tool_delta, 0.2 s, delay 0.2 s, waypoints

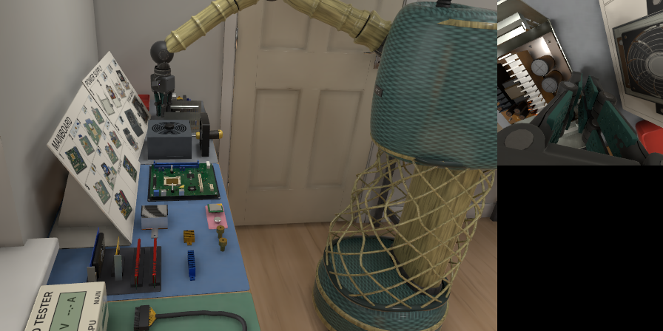R -297 584 1582, 0 100 1, -87 0 49, 8. Base. Camera 638, 3 45 89, 100 -7 0

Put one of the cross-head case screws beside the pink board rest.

R500498455501500498492 B500500500
